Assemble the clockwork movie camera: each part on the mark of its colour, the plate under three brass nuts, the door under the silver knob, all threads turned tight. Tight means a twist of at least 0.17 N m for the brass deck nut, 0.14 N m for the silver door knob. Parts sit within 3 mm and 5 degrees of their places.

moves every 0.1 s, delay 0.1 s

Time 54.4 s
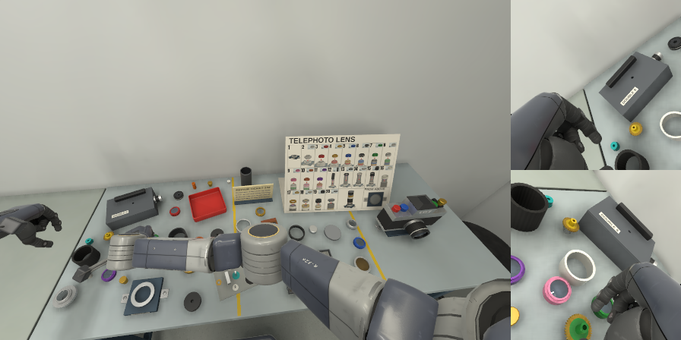C545 R409662319500600500444500583020t515522624i515571625m507543574r490540566l478539560e503600292 L368623314500600500516500401016t515475624i516432626m506456574r490460566l479461559e374558211

R502499500 L503499499
hold
hold
hold
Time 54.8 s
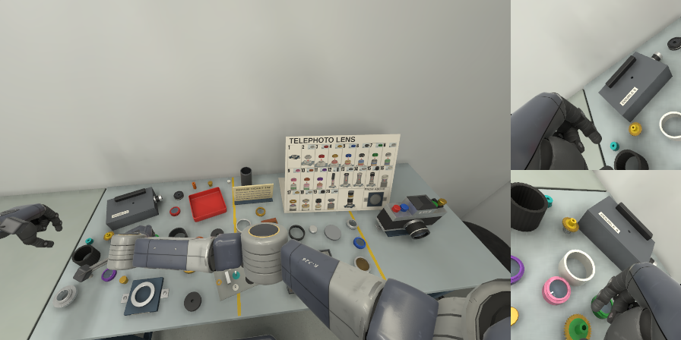C545 R409662319500600500444500583020t515522624i515571625m507543574r490540566l478539560e503600293 L369623314500600500516500401016t515475624i516432626m506456574r490460566l479461559e374558211

R502509499t500504500i500496500
R502516500
R502512499t500504500
Rt500503500i500496500
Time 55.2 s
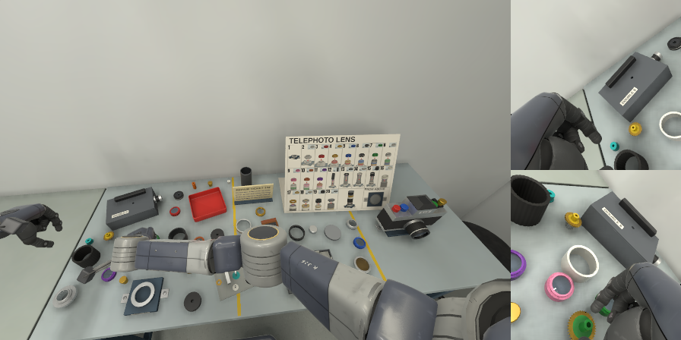C545 R410667320500600500444500583015t515526624i516568625m507543574r490540566l478539560e503601291 L369623314500600500516500401016t515475624i516432626m506456574r490460566l479461559e374558211

Rt500503500
Rt500503500i500496500
Rt500503500i500496500
Rt500503500i500496500
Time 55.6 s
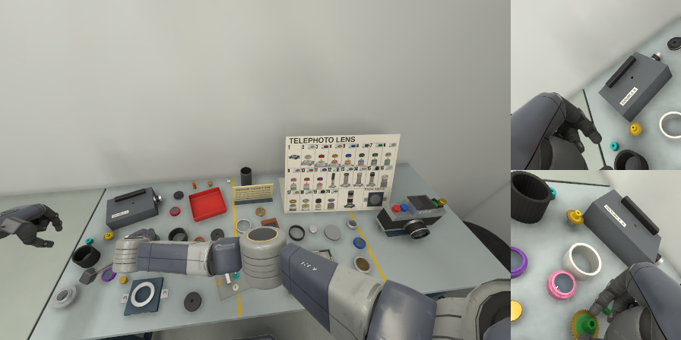C545 R410667319500600500444500583010t515529624i516564625m507543574r490540566l478539560e503601291 L369623314500600500516500401016t515475624i516432626m506456574r490460566l479461559e374558211

Rt500503500i500496500
Rt499503500i500495500
Rt499503500i500495500
Rt500504500i501495500
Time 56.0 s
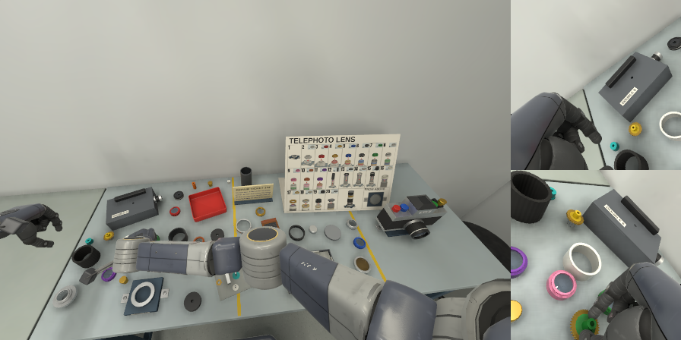C545 R410667319500600500444500583004t515533624i516559625m507543574r490540566l478539560e503601291 L369623314500600500516500401016t515475624i516432626m506456574r490460566l479461559e374558211

Rt500504500i501495500
Rt501503499i501497499
Rt501506498i501493497m500500498r500501498l501501498
Rt501511496i501489495m500500497r500500497
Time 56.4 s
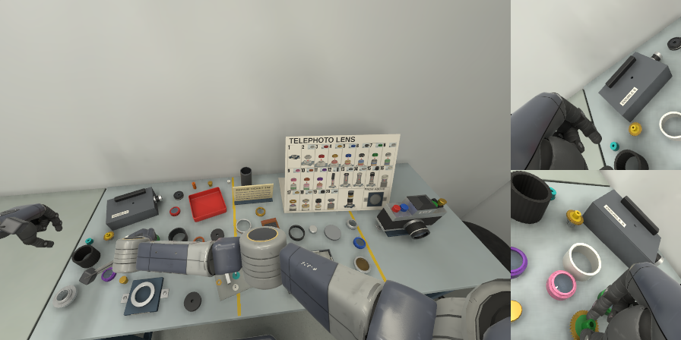C545 R410667319500600500444500583002t515533624i516557626m506543574r490540566l479539560e503601291 L369623314500600500516500401016t515475624i516432626m506456574r490460566l479461559e374558211

R501498500m500500497l501500497
R501493499t501511497m500500497r500500497l501500497
R502486499m500500497r500500497
R507476499501499500500m500500497r500500497l500500498
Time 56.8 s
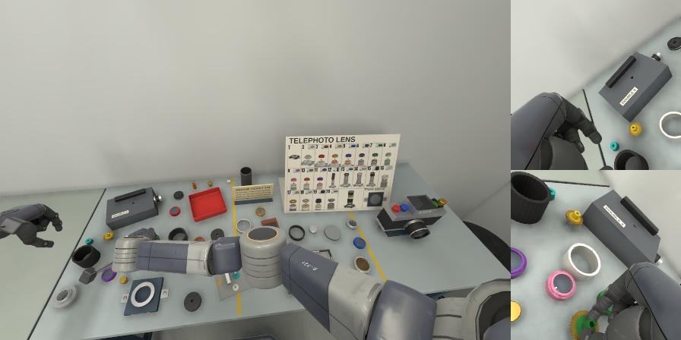C545 R410666319500600500444500583000t515534624i516556625m507543571r490540563l479539557e503601291 L369623314500600500516500401016t515475624i516432626m506456574r490460566l479461559e374558211

R513469499501498500500m500500497r500500497l500500498e515497517
R527467497500495500500e530502524 Le500497502
R542468496499492500500m500500497r500501497l500501498e543509524
R552474495499490500500e552514519
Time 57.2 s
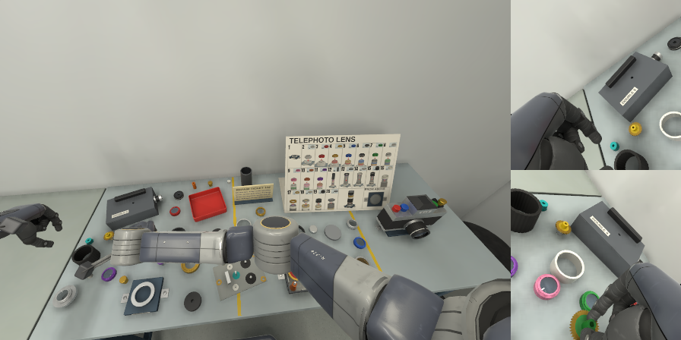C545 R416654319500600501440499580000t515534624i516556625m507544567r491540559l479539554e512601299 L369623314500600500516500401016t515475624i516432626m506456574r490460566l479461559e374557211

R557481494500489499500m500500497l500501498e555515513
R559487493500489499500r499501499e557515507
R559491493499489499500e558515500
R560495494499489499500m500501498r499501499l500501499e559514494
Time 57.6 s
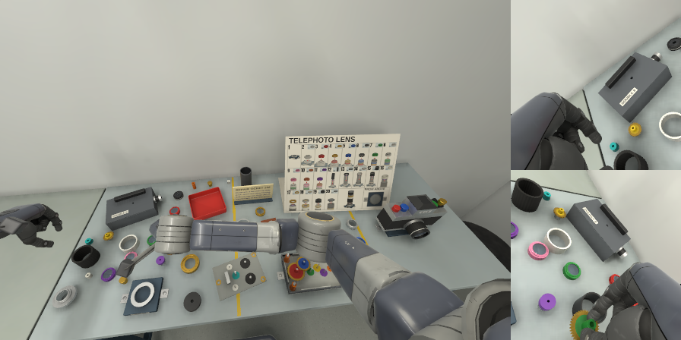C545 R442644316500600501427499569000t515534624i516556625m507544564r490541557l479541552e543609304 L369623314500600500516500401016t515475624i516432626m506456574r490460566l479461559e373556211

R560497494500489499500e560512488
R560498494500488499500e560510482
R560500494499488499500r500502499e560506478
R560502494499488500500e560502473
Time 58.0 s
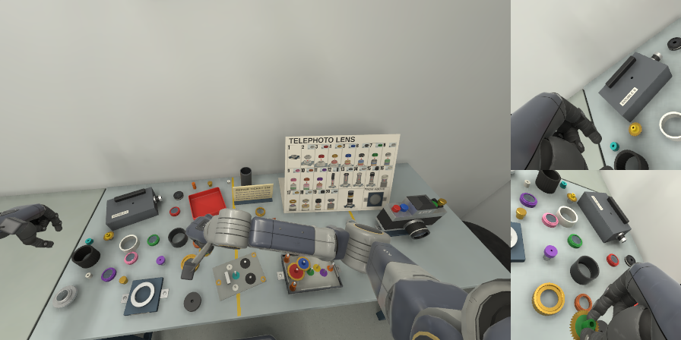C545 R468643314500600501417499555001t515534624i516556625m507545563r490542556l478541551e569614296 L369623314500600500516500401016t515475624i516432626m506456574r490460566l479461559e373557211

R560503494499488500500e559496469
R560504494499489499500e557489466
R561504494500489499500e555482464
R561506494500488499500
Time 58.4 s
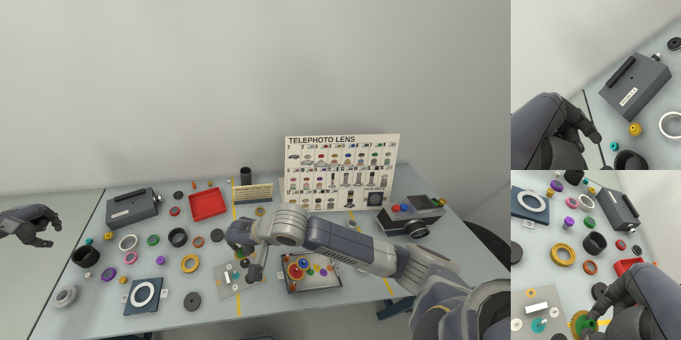C545 R494644312500600501408500540001t515534624i516556625m507545562r490543556l478542551e595610280 L368623314500600500516500401016t515475624i516432626m506456574r490460566l479461559e373557211

R560507494499488499500
R560508495499489500500
R559509495499489500500
R555509495499490500500
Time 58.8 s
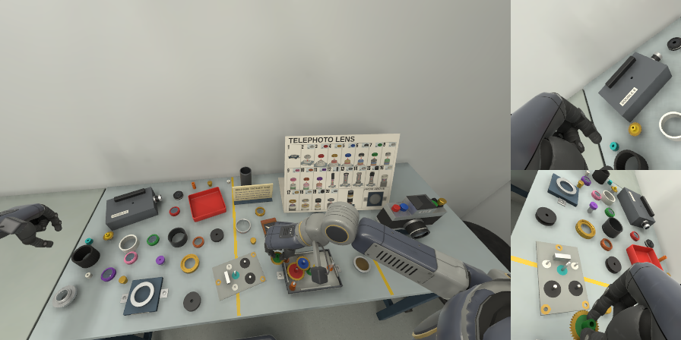C545 R520647309500600501403500524001t515534624i516556625m507545562r490543556l478542551e612598261 L368622314500600500516500401016t515475624i516432626m506456574r490460566l479461559e373557211

R549509496500491500500
R538510496500492500500
R527510497500494499500
R514506499
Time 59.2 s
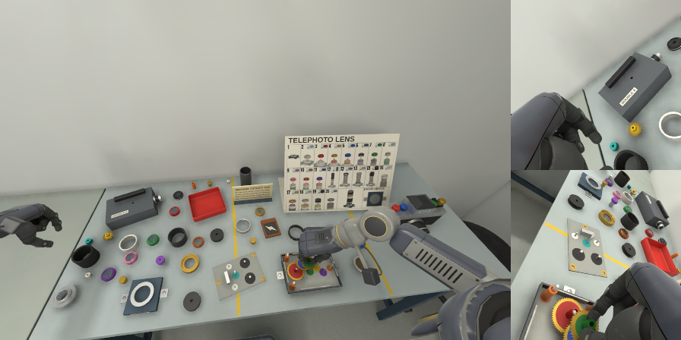C545 R539652308500600500401499511001t515534624i516556625m507545562r490543556l478542551e616593250 L368622314500600500516500401016t515475624i516432626m506456574r490460566l479461559e373557212

R505502500
hold
R500499499
hold
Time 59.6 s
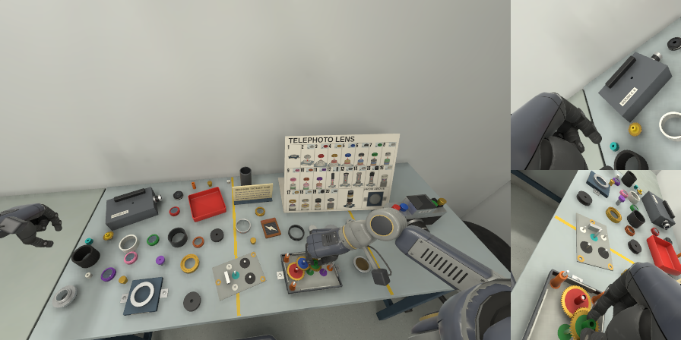C545 R541653307500600500401500510001t515534624i516556625m507545562r490543556l478542551e616593249 L368622314500600500516500401016t515475624i516432626m506456574r490460566l479461559e373557212

hold
R500501499
R499503499
R498504499
R499505499
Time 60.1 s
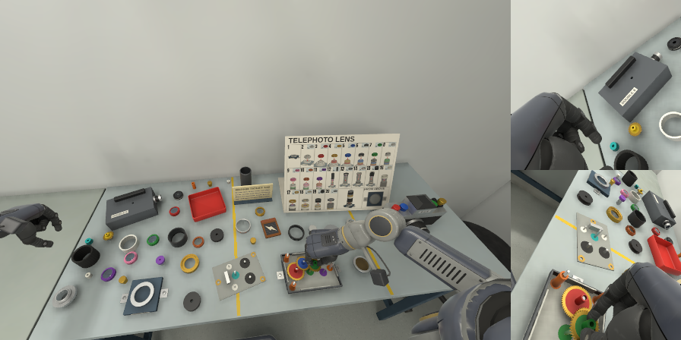C545 R540654307500600500401500510001t515534624i516556625m507545562r490543556l478542551e616594250 L368622314500600500516500401016t515475624i516432626m506456574r490460566l479461559e373557212

R500505499
R501505499
R501505499
R501506499
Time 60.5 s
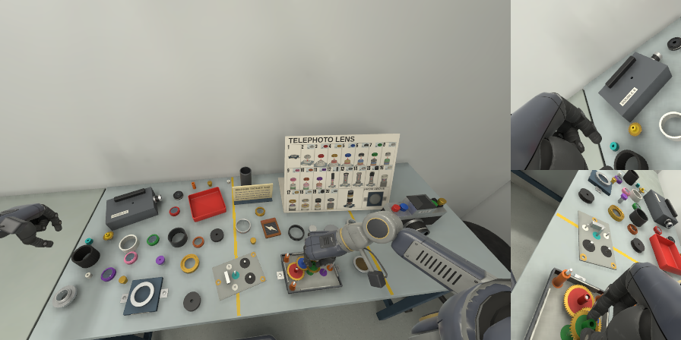C545 R540656307501600500401500510001t515534624i516556625m507545562r490543556l478542551e615595249 L368622314500600500516500401016t515475624i516432626m506456574r490460566l479461559e373557212

R501506499
R500505499
R500505500
R501505500
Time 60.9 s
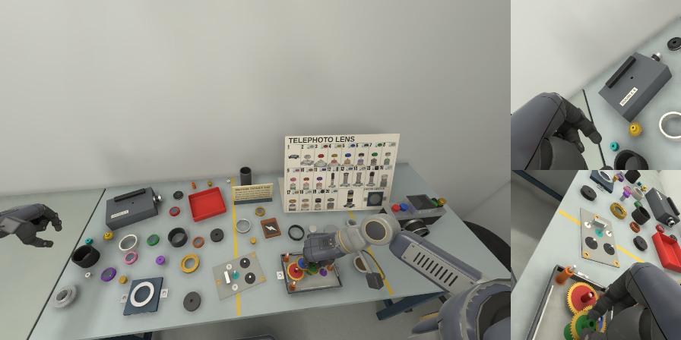C545 R540659308501600500401500510001t515534624i516556625m507545562r490543556l478542551e615596249 L368622314500600500516500401016t515475624i516432626m506456574r490460566l479461559e373557212

R501505499
R501505499
R501505499
R500505499
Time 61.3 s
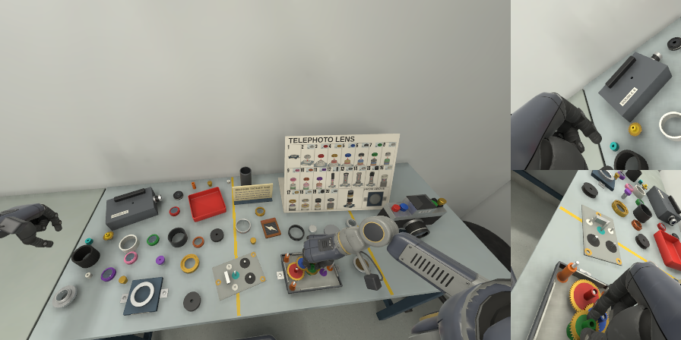C545 R540661308500600500401500510001t515534624i516556625m507545562r490543556l478542551e614597249 L368622314500600500516500401016t515475624i516432626m506456574r490460566l479461559e373557212

R500505499
R501504499
hold
hold
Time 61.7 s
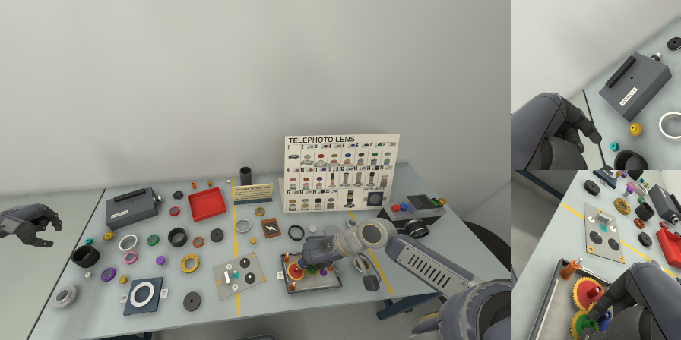C545 R541663308500600500401500510001t515535624i516556625m507545562r490543556l478542551e614598249 L368622314500600500516500401016t515475624i516432626m506456574r490460566l479461559e373557211

hold
Rt501506498i501495498 L501506503500505500500t500501500i499499500
Rt501500500i500499500 L501514508500510500500
Rt500498500i500501500 L500522513500515500500
R500498499t500497500i500502500 L500527516500520500500t500501500
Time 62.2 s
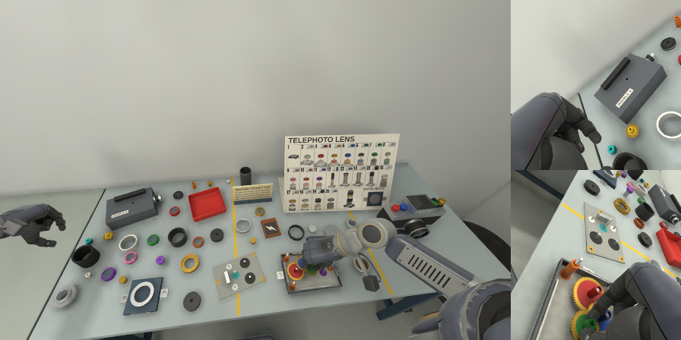C545 R540663308500600500401500510002t515534624i516557625m507545562r490543556l478542551e614598249 L368625316500600500509500400017t515475624i515431626m506456574r490460566l479461559e372560214

R500491499t500496500i500503500 L500529517501522500500
R502484500t500493500i499508500m500500502r500499502l500499501 L500530517501522501500e499531526
R508482506500505500500t500495500i499508500m500499507r500496504l501497503 L500530517500522501500e500526531
R514481513500511501500m500499505r500499505l501498505 L501530518500522501500e502526534
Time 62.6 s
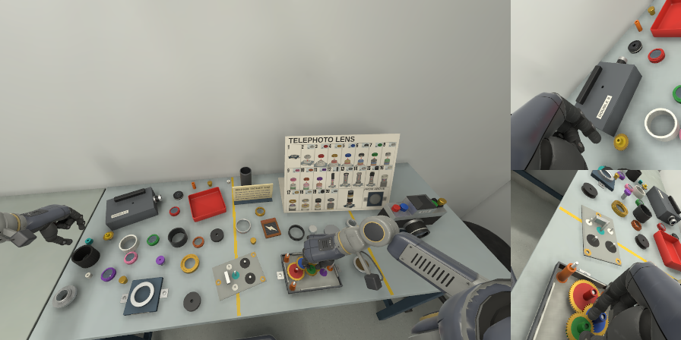C545 R541659308501600500401501510008t515529624i516561625m507545563r490543556l478541551e615596249 L368639324500600500477500403018t515476624i515431626m506456574r490460566l479461559e371575224

R522479520500517501500m500498505r500499503e505490493 L501530518500522500500e504524537
R528478526500521500500i500501500m500498504r500500506l500500502 L501529518500521500500e506520540
R529478529500522500500l500500502 L500527516501520501500e507515539
R530479529500523500500m499500502r500499504 L500524514501518501500
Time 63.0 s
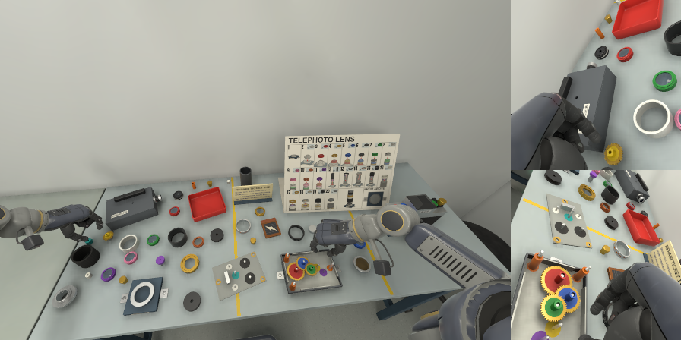C545 R551649318500600500407500537013t515527624i515567625m507542571r490541563l478539556e617591246 L369654333501600499444500417018t515476624i515431626m506456574r490460566l479461559e374586244

R530480528500523500500m499501502r500500502l501500502 L500518511500514500500
R530480528500523500500 L500513507500510500500
R530481528501523500500l500500502 L500507503501505501500
R530481529501523500500m500501501e504488507
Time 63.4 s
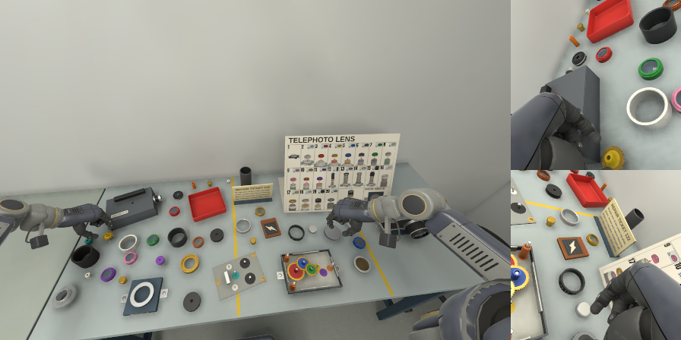C545 R564640331500600499426500567014t515526624i515568625m506542573r490540566l479539558e618588245 L368661338501600500429500430018t515476624i515431626m506456574r490460566l479461559e377589255

R529481529500523500500m500501501e505485511
R529481528500522499500m500501501
R527483526501521499500m500501501
R524485523501519500500
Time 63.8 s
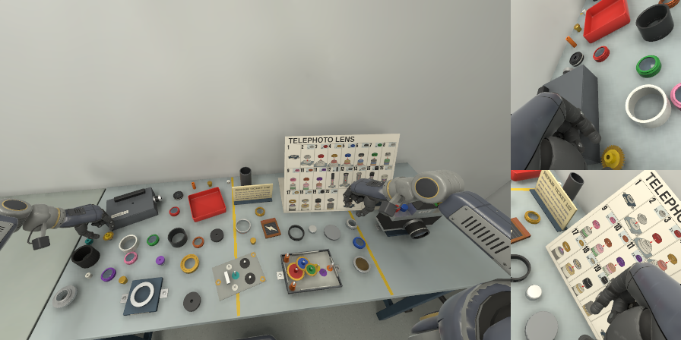C545 R577632344500600500453500588014t515526624i515568625m506543573r490540566l478539559e620582250 L368662338500600500429500430018t515476624i515431626m506456574r490460566l479461559e377589255

R519488518500515500500
R513491513500511500500
R507495506
R503498501
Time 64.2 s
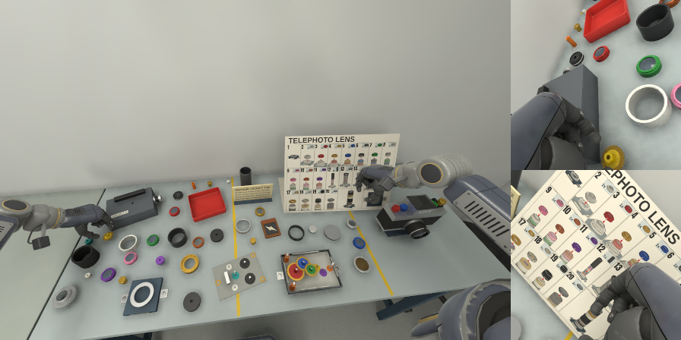C545 R585628351500600500472500596014t515526624i515568625m506544574r490540566l478539559e620580254 L368662338500600500429500430018t515476624i515431626m506456574r490460566l479461559e377589254

hold
hold
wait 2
R499500498
hold
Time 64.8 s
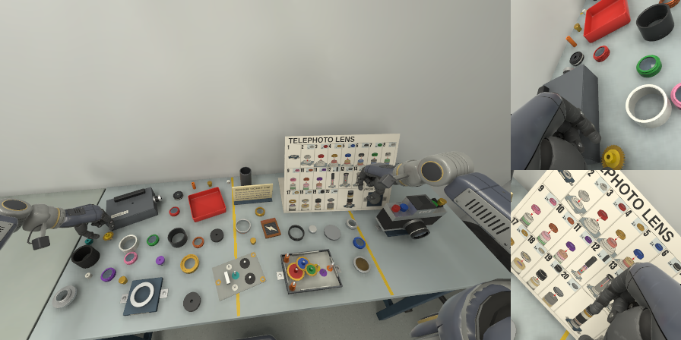C545 R585627352500600500472500596014t515526624i515568625m506544574r490540566l478539559e621580254 L368662338500600500429500430018t515476624i515431626m506456574r490460566l479461559e377589254

R500500498500501500500
hold
L500500499
hold
L500504500
